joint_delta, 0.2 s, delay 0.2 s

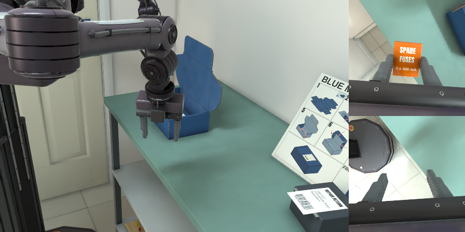R joints 101 47 -104 117 -70 8 73, 420 -118 1013, 0 20 -98, 100 -3 0, 70. L joints 88 111 -93 112 -73 -1 84, 329 525 994, 21 -1 -98, -11 -99 -1, 47. Torso joints 794. Base. Camera 507 -881 1470, -6 88 -46, 100 9 4

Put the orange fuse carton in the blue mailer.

R499497499496501500499500 L431519538634519538337490 B500500500
